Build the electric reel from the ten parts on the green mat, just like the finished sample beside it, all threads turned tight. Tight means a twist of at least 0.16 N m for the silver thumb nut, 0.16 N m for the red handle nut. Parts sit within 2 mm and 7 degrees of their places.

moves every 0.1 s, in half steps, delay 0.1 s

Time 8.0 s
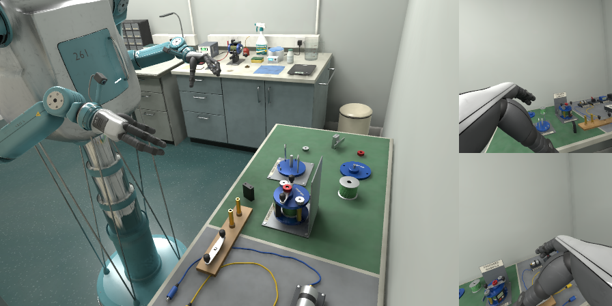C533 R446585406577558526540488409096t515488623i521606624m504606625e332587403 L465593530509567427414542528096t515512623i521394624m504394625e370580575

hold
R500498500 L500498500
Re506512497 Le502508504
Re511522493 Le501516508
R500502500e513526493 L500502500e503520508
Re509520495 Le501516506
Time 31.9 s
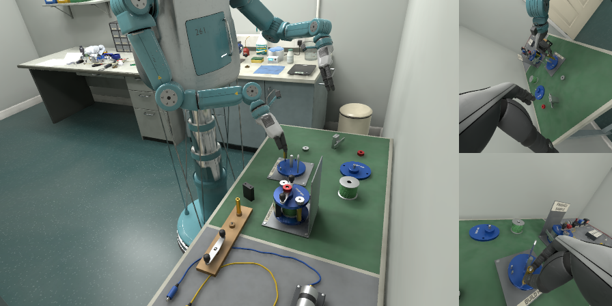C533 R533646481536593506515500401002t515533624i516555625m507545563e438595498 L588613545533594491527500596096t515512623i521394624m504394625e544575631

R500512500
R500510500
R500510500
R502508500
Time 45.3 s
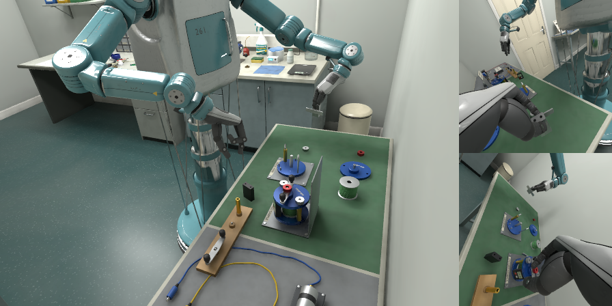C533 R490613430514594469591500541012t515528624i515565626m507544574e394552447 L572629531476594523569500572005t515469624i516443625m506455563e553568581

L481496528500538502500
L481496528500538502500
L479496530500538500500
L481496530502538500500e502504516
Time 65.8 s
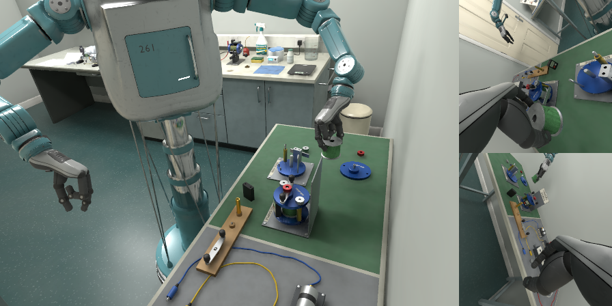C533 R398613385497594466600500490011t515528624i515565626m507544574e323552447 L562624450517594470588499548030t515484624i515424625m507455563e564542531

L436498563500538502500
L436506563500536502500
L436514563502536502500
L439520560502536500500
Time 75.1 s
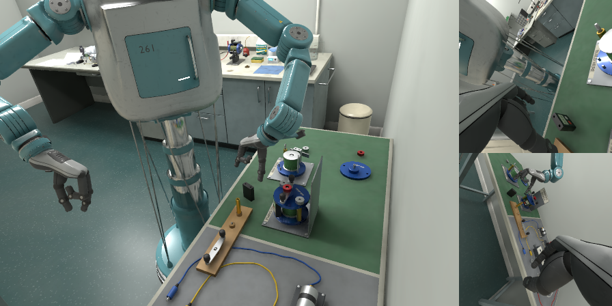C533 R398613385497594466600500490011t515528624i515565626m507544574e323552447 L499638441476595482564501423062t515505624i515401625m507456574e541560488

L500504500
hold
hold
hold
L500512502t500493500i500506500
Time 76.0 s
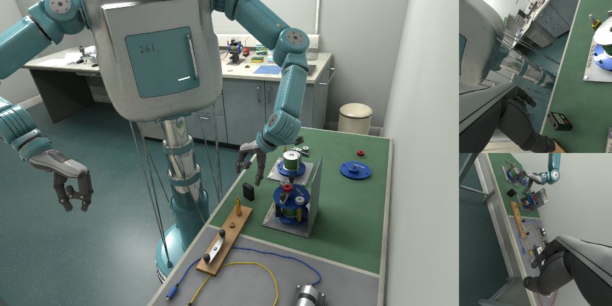C533 R398613385497594466600500490011t515528624i515565626m507544574e323552447 L499644441476595481563500423046t515495624i515412625m507456574e538563488

L500540500t500488500i500512500
L500528500t500490500i500512500
L500518500t500491500i500505500
L500510500t500497500i500506500
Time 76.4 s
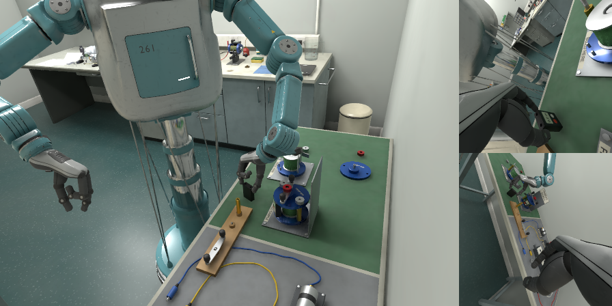C533 R398613385497594466600500490011t515528624i515565626m507544574e323552447 L498653441477596481564500423024t515481624i515426625m507456574e533567486

Lt501501500i501504500
Lt501496499i501509498m500500498
L500502500t502489498i502513497m500500497
Lt501486497i501513496m500500497
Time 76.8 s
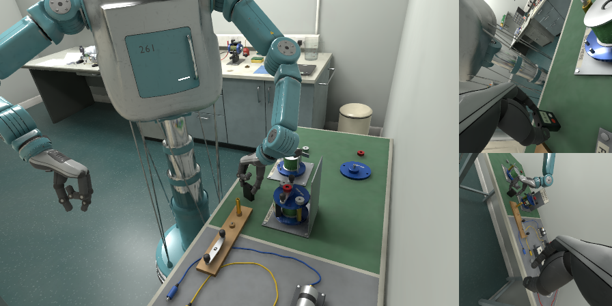C533 R398613385497594466600500490011t515528624i515565626m507544574e323552447 L498654441477595481564500423022t515480624i515430626m507456573e532568486

Lt502485497i502514497m500500497
Lm500500497
Lt501485497i502514497m500500497
Lm500500497
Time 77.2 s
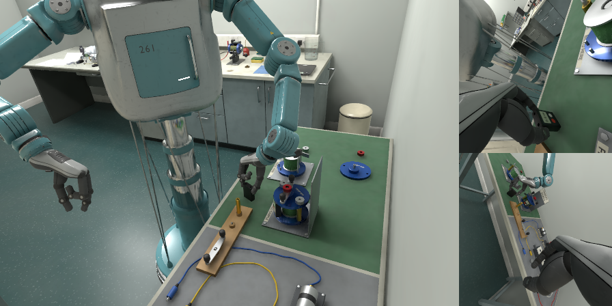C533 R398613385497594466600500490011t515528624i515565626m507544574e323552447 L498654441477596481564500423020t515479624i516431625m507456569e532568486

hold
L500500500m500500497
L500490500500498500500
L500478500500494500500e521484506
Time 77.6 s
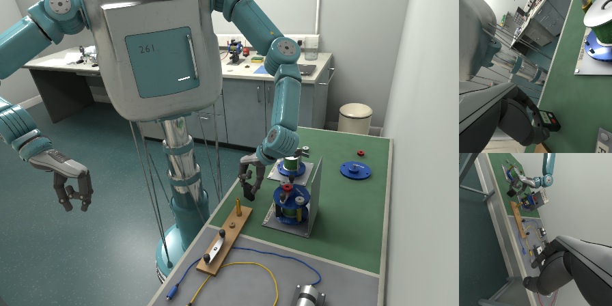C533 R398613385497594466600500490011t515528624i515565626m507544574e323552447 L498654441477596481564500423020t515479624i515431625m507456565e532568486

L502470498500484500500m500499498
L502470496500474500500
L505470494500466500500
L509468493500464500500
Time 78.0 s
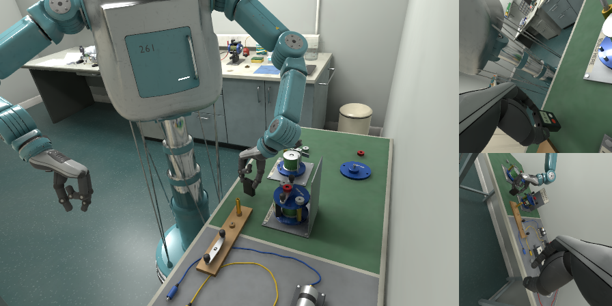C533 R398613385497594466600500490011t515528624i515565626m507544574e323552447 L499648441481596478574500433021t515479624i515431625m507455563e538565489

L511468491500464502500
L509470489500464502500
L510470487500462500500
L512470487500464500500e528480523
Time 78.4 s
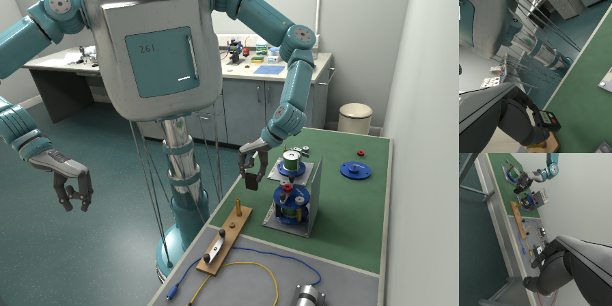C533 R398613385497594466600500490011t515528624i515565626m507544574e323552447 L501641438487596474590500456021t515479624i515431625m507455563e545562496

L513472487500464500500e526478521
L514472485500464500500
L514472485500464500500
L514472485500464500500
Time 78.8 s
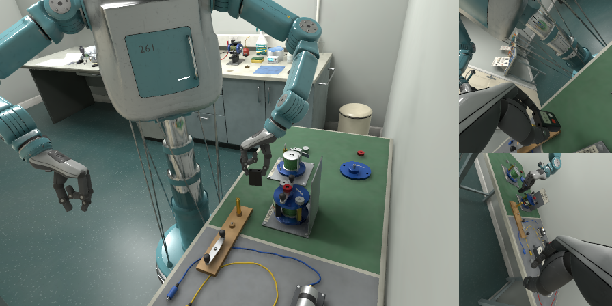C533 R398613385497594466600500490011t515528624i515565626m507544574e323552447 L504635435495596471598500481021t515479624i515431625m507455563e550558501

L514474485500464500500
L514474485500464500500
L514474485500462500500
L516474484500462500500
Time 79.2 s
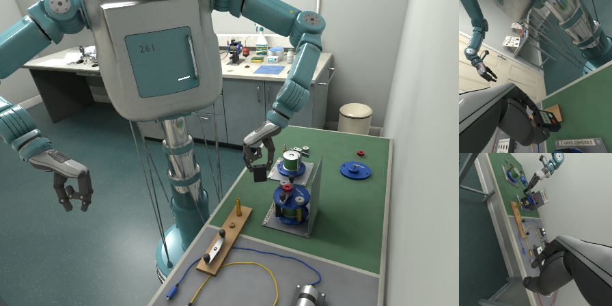C533 R398613385497594466600500490011t515528624i515565626m507544574e323552447 L508629432503596471600500508021t515479624i515431625m507455563e554554505

L514474483500464500500
L514474483500464500500e513474506
L514476483500464500500
L516474484500462500500
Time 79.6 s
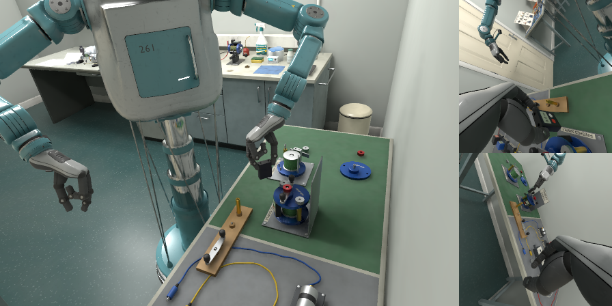C533 R398613385497594466600500490011t515528624i515565626m507544574e323552447 L511624429511596473594499535021t515479624i515431625m507455563e557550507

L516474484500462500500
L516474482500464500500
L516476482500464500500
L516478482500462500500
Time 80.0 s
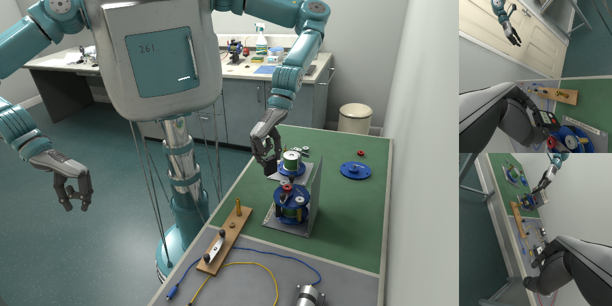C533 R398613385497594466600500490011t515528624i515565626m507544574e323552447 L515618425518596477581499558021t515479624i515431625m507455563e558547508

L516486484500466500500
L512492485498472500500
L507498491
L502500496500494500500
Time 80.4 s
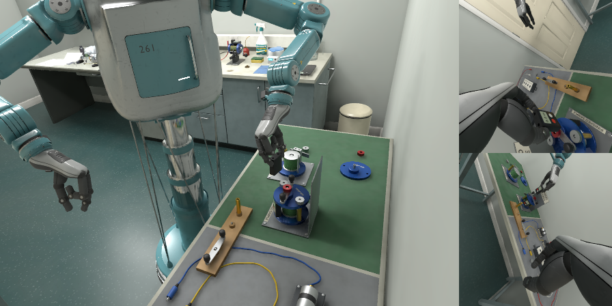C533 R398613385497594466600500490011t515528624i515565626m507544574e323552447 L518616422522595480566500575021t515479624i515431625m507455563e558548508

Lt502485497
hold
hold
B500497506
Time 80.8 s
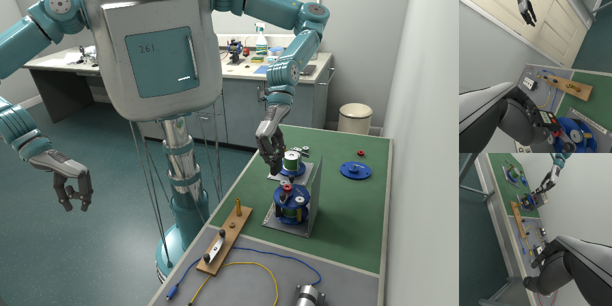C533 R398613385497594466600500490011t515528624i515565626m507544574e323552447 L518616422523596481565500576021t515479624i515431625m507455563e558549508

B501492516
B502487528
B503482539
B505477548
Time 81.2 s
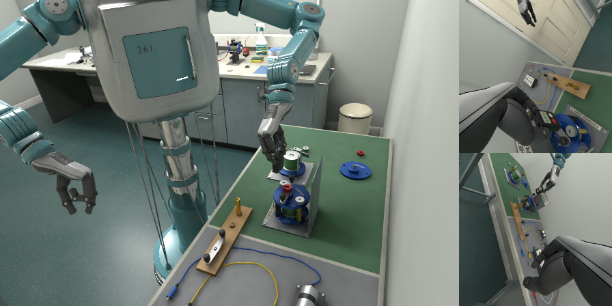C533 R402613381499594466600500496011t515528624i515565626m507544574e324552441 L520616426524596482560500580021t515479624i515431625m507455563e555549513

B506473556
B506470564
B506467570
B507465574
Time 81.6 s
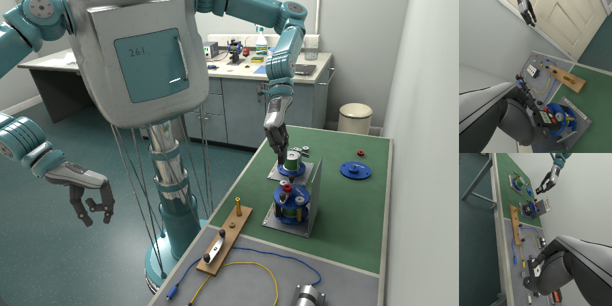C533 R417613371505594466599500515011t515528624i515565626m507544574e328552417 L525616436527596487545500589021t515479624i515431625m507455563e545549528

B508464576
B508464577
B508464576
B507466573
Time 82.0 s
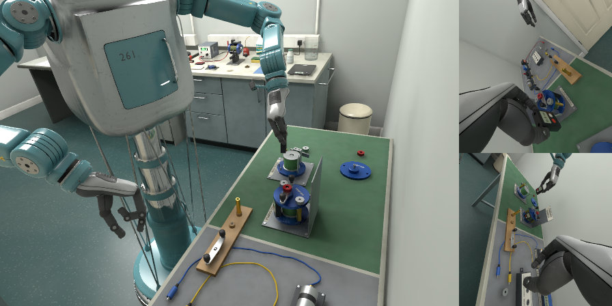C533 R438613363513594468593500537011t515528624i515565626m507544574e341552387 L528616451529595493523500597021t515479624i515431625m507455563e526549545

B507468568
B506471562
B505474554
B504479545
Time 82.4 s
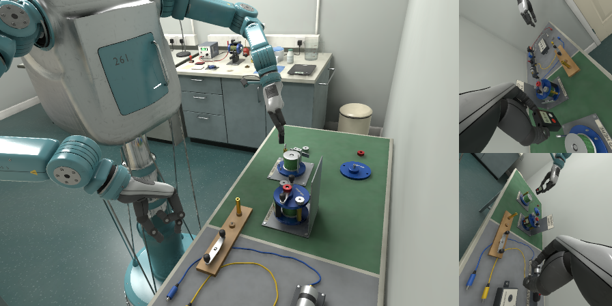C533 R458613360519594472583500555011t515528624i515565626m507544574e359552363 L528616465530595499503500600021t515479624i515431625m507455563e506549556

B503483536
B502488525
B501494514
hold
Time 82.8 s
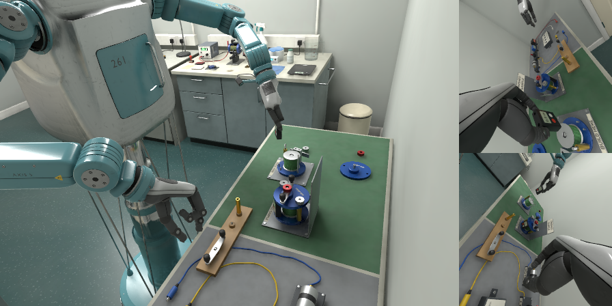C533 R468613360522594474577500563011t515528624i515565626m507544574e370552352 L527616471530595502493500600021t515479624i515431625m507455563e494549560

hold
hold
hold
hold
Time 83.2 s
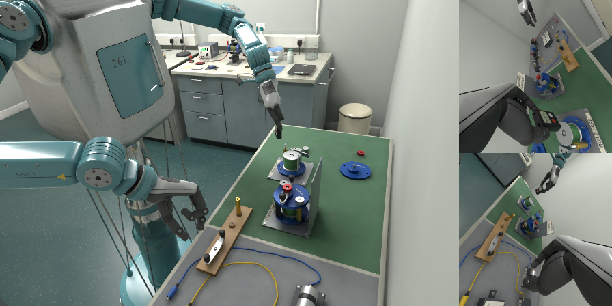C533 R468613360522594474577500564011t515528624i515565626m507544574e371552351 L527616471530596503492500600021t515479624i515431625m507455563e494549561

L500512500
L500526500
L500542500
L502552498
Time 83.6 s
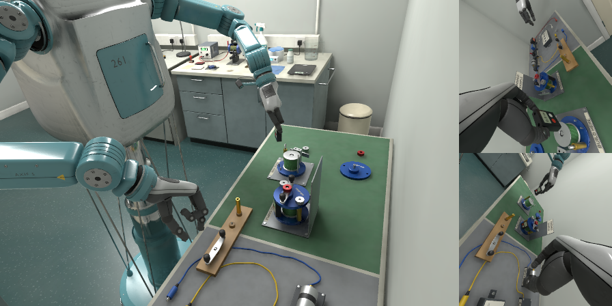C533 R468613360522594474577500564011t515528624i515565626m507544574e371552351 L527619471529596503492500600021t515479624i515431625m507455563e494550560

L500556498
L500550500
L500538500
L502524500
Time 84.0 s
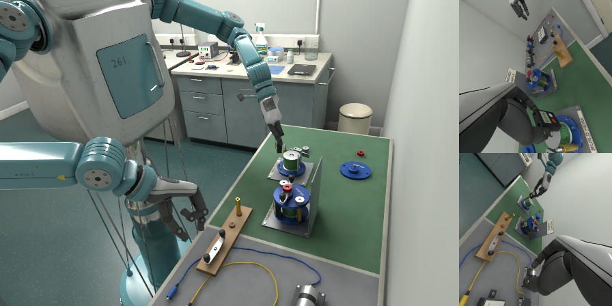C533 R468613360522594474577500564011t515528624i515565626m507544574e371552351 L527630471529596503493500600021t515479624i515431625m507455563e492555557

L500514500
L500506500
hold
hold
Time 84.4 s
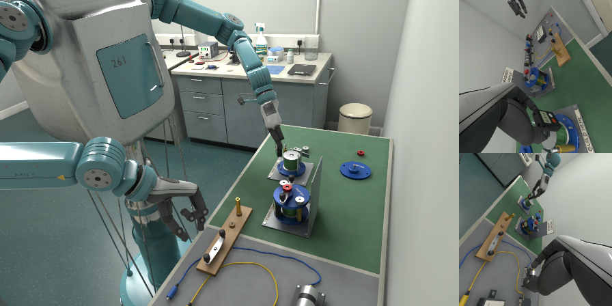C533 R468613360522594474577500564011t515528624i515565626m507544574e371552351 L527633471529596503493500600021t515479624i515431625m507455563e492557556

L500500500
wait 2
L500502500
L502506500
L502510500498502500500
L500512500
L500512500
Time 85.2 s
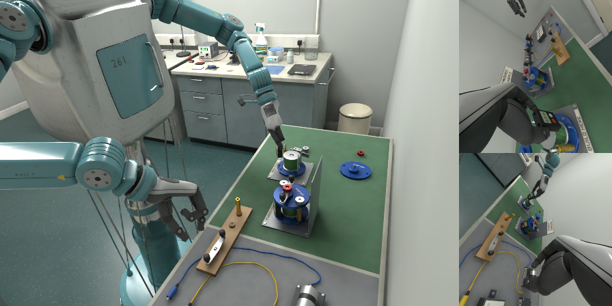C533 R468613360522594474577500564011t515528624i515565626m507544574e371552351 L527634471530595502493500600021t515479624i515431625m507455563e492557556

L502512500498500498500
L502510500
L500510498
L500510498
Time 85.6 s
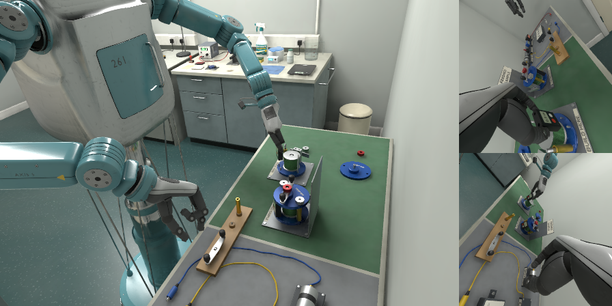C533 R468613360522594474577500564011t515528624i515565626m507544574e371552351 L528637471531595501493501600021t515479624i515431625m507455563e491558555

L500512500
L500512500
L500510500
L500510500
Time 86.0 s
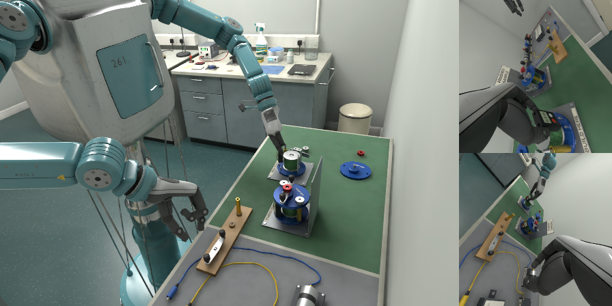C533 R468613360522594474577500564011t515528624i515565626m507544574e371552351 L528639471531595501493501600021t515479624i515431625m507455563e491560554

L500512500
L500512500
L500512500
L500510500
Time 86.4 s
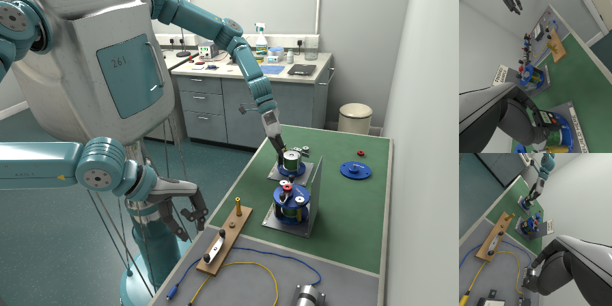C533 R468613360522594474577500564011t515528624i515565626m507544574e371552351 L528642471531595501493501600021t515479624i515431625m507455563e491561553

L500510500
L500510500
L500508500
L500506502
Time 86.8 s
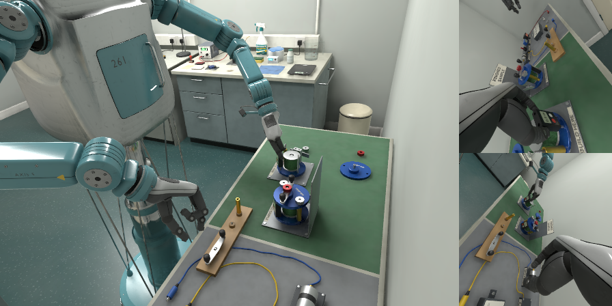C533 R468613360522594474577500564011t515528624i515565626m507544574e371552351 L528644471531595501493501600021t515479624i515431625m507455563e490562552

L500506502
L500506500
L500506498
L500506498
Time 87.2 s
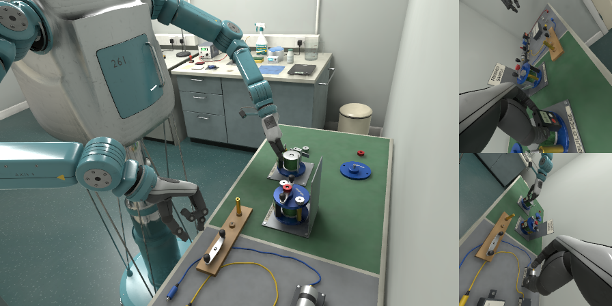C533 R468613360522594474577500564011t515528624i515565626m507544574e371552351 L528645471531595501493501600021t515479624i515431625m507455563e490562552

L500506500
hold
L500504500
L500508500
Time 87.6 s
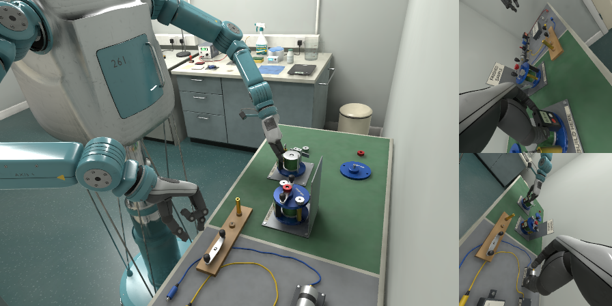C533 R468613360522594474577500564011t515528624i515565626m507544574e371552351 L528646471531595501493501600021t515479624i515431625m507455563e490563551

L498510500
L500508500
L500506500
hold
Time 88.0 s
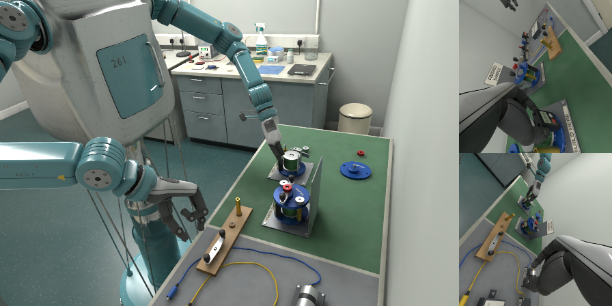C533 R468613360522594474577500564011t515528624i515565626m507544574e371552351 L528648471531595501493501600021t515479624i515431625m507455563e490564551

hold
Lt501489498i501511498
Lt500496499i500504499
Lt500501500i500499500
Lt500501500
Lt500502500i500498500
Lt500502500i500498500
Lt500505500i500493500m500500502
Lt500504500m500501505
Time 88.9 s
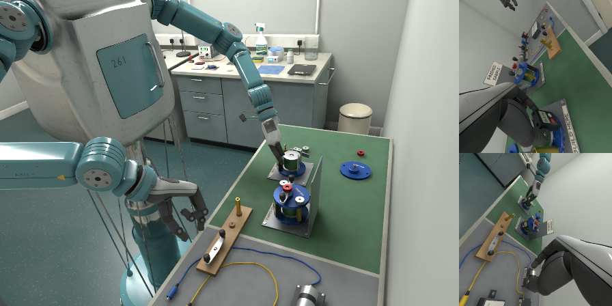C533 R468613360522594474577500564011t515528624i515565626m507544574e371552351 L528649471531595501493501600025t515482624i515427626m507455563e490564550

Lt500502500i500496500m500500506
Lm500500506
L500498500m499500506
hold
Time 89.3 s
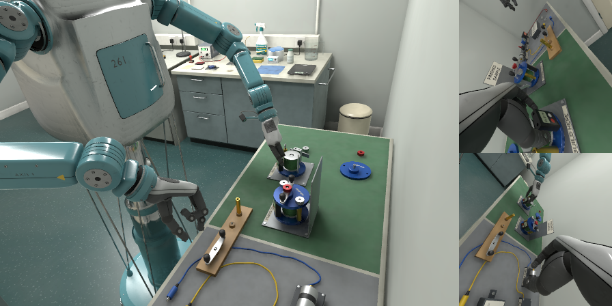C533 R468613360522594474577500564011t515528624i515565626m507544574e371552351 L528649471531595501493501600031t515484624i515422626m507456570e490564550

L502496500m500501503
L502492500
L500486500m500500501
L500478500
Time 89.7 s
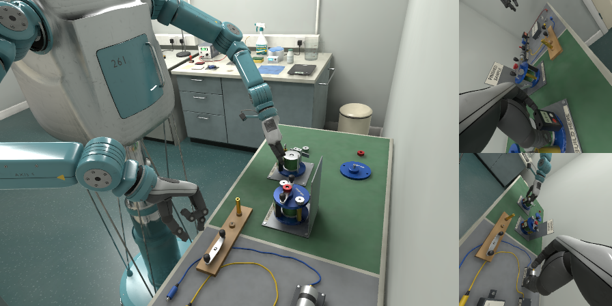C533 R468613360522594474577500564011t515528624i515565626m507544574e371552351 L528647471531595501493501600030t515484624i515422626m506457574e490563551

L500470500
L498472500
L500480500
L500488500
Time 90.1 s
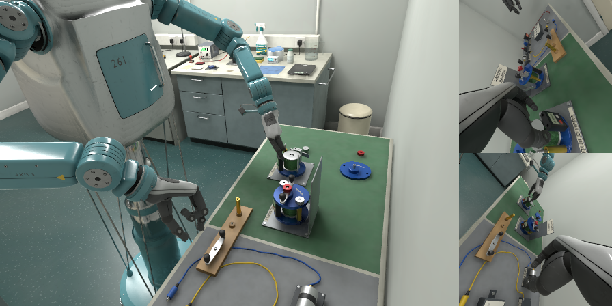C533 R468613360522594474577500564011t515528624i515565626m507544574e371552351 L528642471531595501493501600030t515484624i515422626m506456574e491561553

hold
hold
hold
L500488500500498502500t500505500i500495500
L498474498500494504500t500508500i500492500
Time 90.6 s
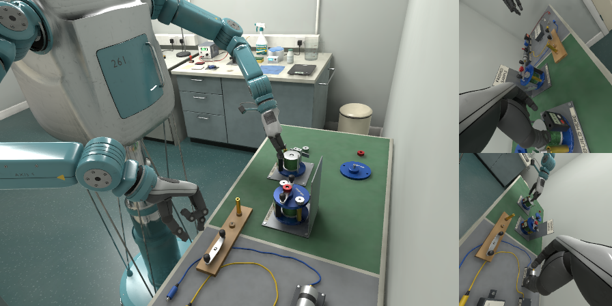C533 R468613360522594474577500564011t515528624i515565626m507544574e371552351 L528641471531595501493501600030t515484624i515422626m506456574e491560554

L493466489499484508500
L486464480499474512500i500496500
L479468471498470514500
L474474465496468516500t501501500
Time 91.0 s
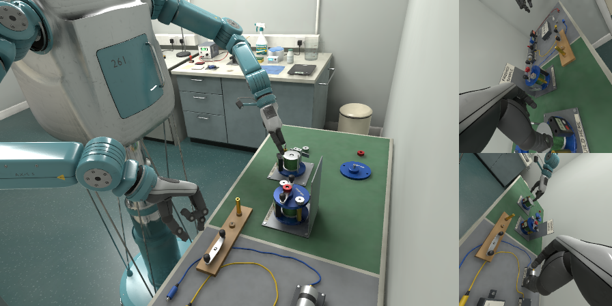C533 R468613360522594474577500564011t515528624i515565626m507544574e371552351 L526634469525597503482501598042t514492624i515415626m506456574e490560555

L468482460494468515500
L469486458494466515500e495522471
L469492458494466515500
L469494458492468513500
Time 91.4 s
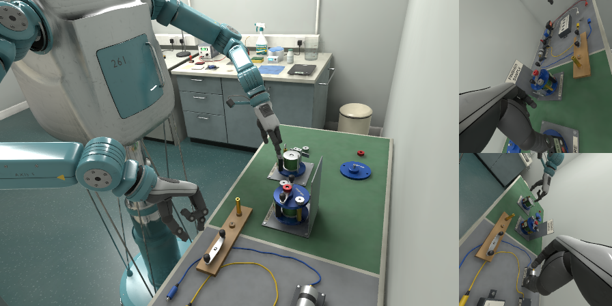C533 R468613360522594474577500564011t515528624i515565626m507544574e371552351 L519630461513599504459501591043t515493624i515414626m506456574e489565550

L466498460492468513500
L466498460490466513500
L466498460490466513500
L466500460488468513500
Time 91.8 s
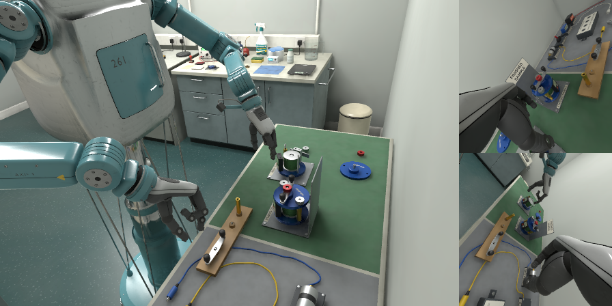C533 R468613360522594474577500564011t515528624i515565626m507544574e371552351 L512629452502600500438501578043t516493624i515414626m506456574e486571543

L466502460489468511500
L464504460489468511500
L464504460487468509500
L466506460487466509500
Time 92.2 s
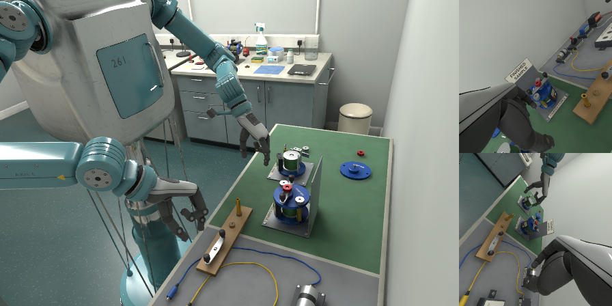C533 R468613360522594474577500564011t515528624i515565626m507544574e371552351 L504629443494599491421500561043t516493624i515414626m506456574e481579536

L466508462487466509500e466528464
L466510462485468506500
L466516462485468504500
L468520466485468504500
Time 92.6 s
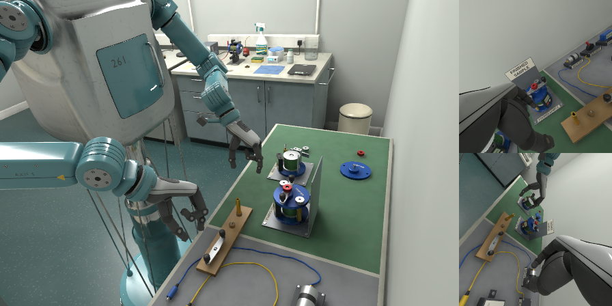C533 R468613360522594474577500564011t515528624i515565626m507544574e371552351 L497631434491597479408500540043t516493624i515414626m506456574e473585528

L475522475487474505500
L485520486492482503500
L495514493496490502500
L498508498498494500500
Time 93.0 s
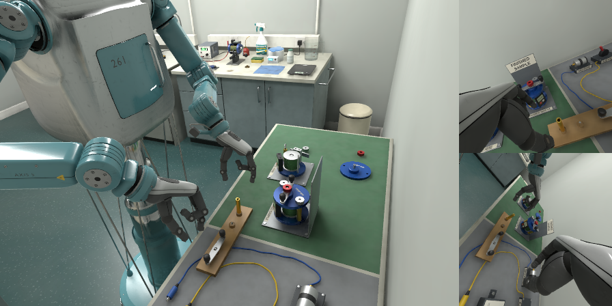C533 R468613360522594474577500564011t515528624i515565626m507544574e371552351 L492635428493595469402500522043t516493624i515414626m506456574e464590522

L500504498498498500500
L500502500
hold
hold
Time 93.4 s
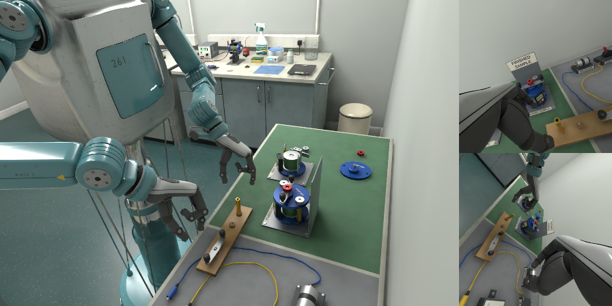C533 R468613360522594474577500564011t515528624i515565626m507544574e371552351 L492636428494594468402500519043t516493624i515414626m506456574e463590522

hold
L497508490t499494500i500504500
L496516479t499488500i500510500
L495528469t500488500i500511500
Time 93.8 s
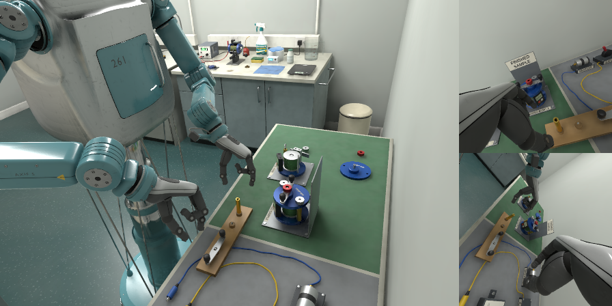C533 R468613360522594474577500564011t515528624i515565626m507544574e371552351 L491637427494594468402500520039t515490624i515416626m506456574e463590521

L494538463t500490500i500511500
L495542471t500491500i500513500
L496538483t500492500i500513500e495498477
L499530494t500491500i501514500
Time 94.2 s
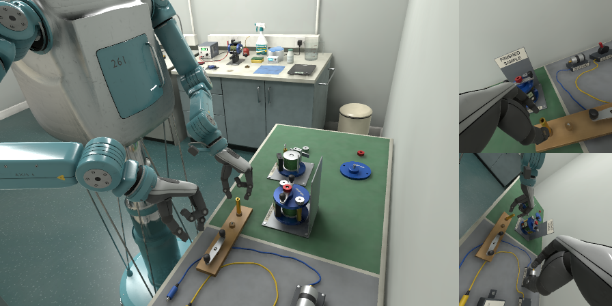C533 R468613360522594474577500564011t515528624i515565626m507544574e371552351 L491645420494594468402500520018t515477624i515431626m506456574e460590514

L500518498t501490500i501507499
L500510498t500492500i500504499
Lt501498499i501506498m500500499
L500502500t500495498i501510498m500500497
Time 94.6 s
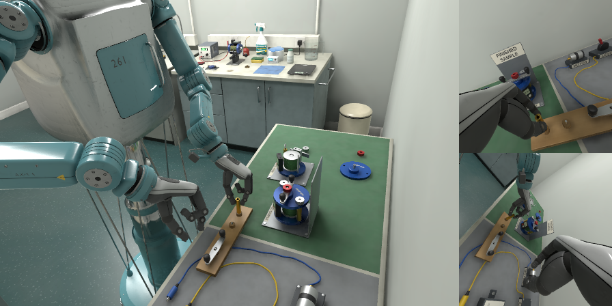C533 R468613360522594474577500564011t515528624i515565626m507544574e371552351 L490649419494594468402500520004t515467625i516441625m506456575e460590512

Lt501493497i502512497
Lt501491497i502509497m500500497
Lt501490497i502510497m500500497
Lm500500497
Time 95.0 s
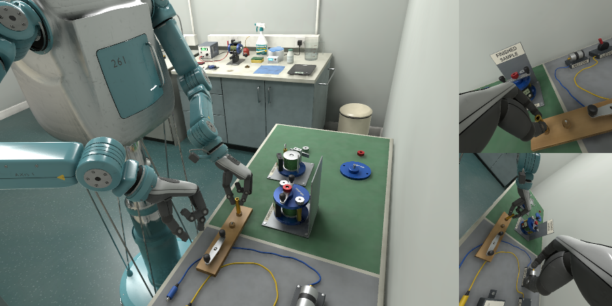C533 R468613360522594474577500564011t515528624i515565626m507544574e371552351 L490649419494594468402500520003t515468624i517445625m506456571e460590512

Lt501489497m500500497
Li501511496m500500497
Lm500500497
L500498500m500500497
